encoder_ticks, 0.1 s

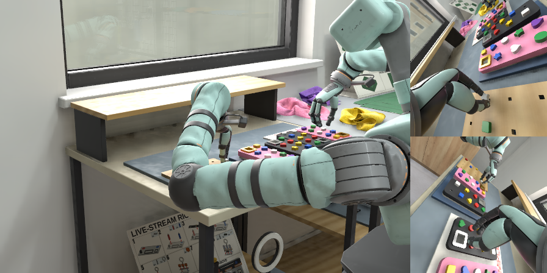R joints 124 109 -97 113 147 -66 -22, 517 -314 85, 1 2 -100, 49 87 2, 15, tips 12 25 104, 18 53 105, 3 53 106. L joints 88 41 -39 94 101 -93 28, 615 16 41, 1 -2 -100, -47 88 -2, 5, tips 13 -26 105, 13 -51 106, 5 -37 57. Torso joints 64. Base. Camera -217 1031 479, 64 -72 -28, -75 -66 0
3464,3288,947,3333,3717,1301,1799,15,12,25,104,18,53,105,3,53,106,3052,2514,1609,3122,3197,994,2371,5,13,-26,105,13,-51,106,5,-37,57,64,0,0,2048

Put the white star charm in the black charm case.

3464,3289,947,3333,3717,1301,1798,16,12,25,104,18,53,105,3,53,105,3090,2511,1599,3131,3218,976,2414,0,13,-32,103,14,-45,104,5,-37,56,65,0,0,2048
